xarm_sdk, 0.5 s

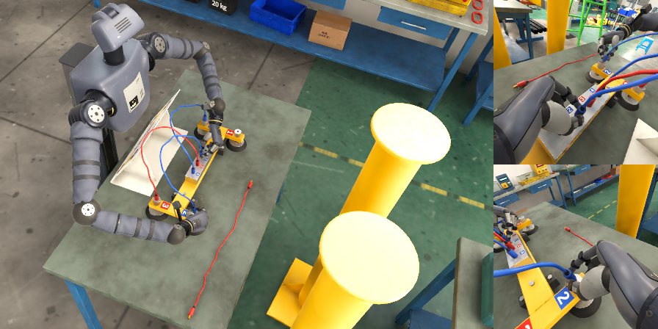R 475 -209 935, -45 60 -66, 81 58 -2, 3, tips 16 33 124, 23 56 125, 7 46 63, -10 43 56, -22 42 51. L 383 73 948, -37 -65 -67, -87 49 0, 2, tips 13 -34 124, 19 -58 125, 7 -45 63, -10 -43 56, -22 -41 51. Base. Camera 862 -1107 2478, -14 61 -78, 93 35 11
right.set_servo_cartesian([475.4, -209.0, 934.6, -178.1, -48.8, 124.2])
right.set_gripper_position(29)
right.move_thumb(15.9, 32.7, 123.9)
right.move_index(22.8, 56.3, 125.4)
right.move_middle(6.7, 45.5, 62.8)
right.move_ring(-10.3, 42.7, 55.7)
right.move_little(-21.8, 41.8, 50.6)
left.set_servo_cartesian([383.1, 72.7, 947.6, 179.8, -48.0, -119.3])
left.set_gripper_position(21)
left.move_thumb(13.2, -34.0, 123.9)
left.move_index(18.7, -58.0, 125.0)
left.move_middle(6.5, -44.7, 62.9)
left.move_ring(-10.0, -42.8, 56.0)
left.move_little(-21.8, -41.4, 51.1)
base.move(0.0, 0.0, 0.0)

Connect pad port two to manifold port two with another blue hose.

right.set_servo_cartesian([476.5, -207.1, 936.1, -178.2, -48.9, 124.3])
right.set_gripper_position(0)
right.move_thumb(20.2, 46.5, 120.0)
right.move_index(17.0, 46.2, 121.3)
right.move_middle(6.7, 44.6, 63.4)
right.move_ring(-10.5, 43.0, 55.5)
right.move_little(-21.4, 41.8, 50.6)
left.set_servo_cartesian([384.1, 73.1, 946.5, 179.8, -48.0, -119.2])
left.set_gripper_position(0)
left.move_thumb(18.2, -55.0, 116.9)
left.move_index(19.9, -38.3, 116.1)
left.move_middle(6.5, -44.5, 63.5)
left.move_ring(-10.6, -42.2, 55.5)
left.move_little(-21.1, -40.6, 51.7)
